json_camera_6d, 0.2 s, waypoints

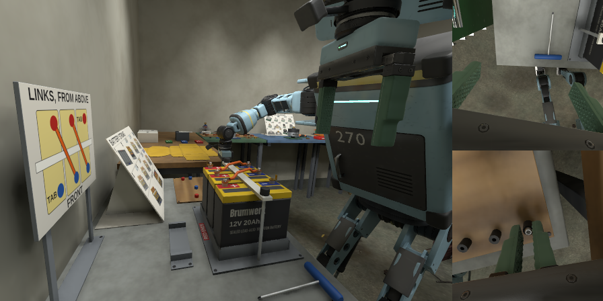R -13 114 1112, -4 98 20, -22 -20 95, 13. L 168 -28 292, -4 98 19, -11 -19 98, 110. Base. Camera 352, 5 -98 -19
{"right": {"position": [-0.013, 0.114, 1.112], "rotation": [-0.975, 0.004, -0.222, -0.219, -0.202, 0.955], "gripper": 0.013}, "left": {"position": [0.168, -0.028, 0.292], "rotation": [-0.993, -0.022, -0.113, -0.106, -0.194, 0.975], "gripper": 0.110}, "base": [0.000, 0.000, 0.000]}

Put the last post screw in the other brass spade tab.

{"right": {"position": [-0.013, 0.117, 1.112], "rotation": [-0.975, 0.002, -0.223, -0.219, -0.202, 0.955], "gripper": 0.013}, "left": {"position": [0.168, -0.028, 0.293], "rotation": [-0.993, -0.022, -0.113, -0.106, -0.194, 0.975], "gripper": 0.110}, "base": [0.000, 0.000, 0.000]}
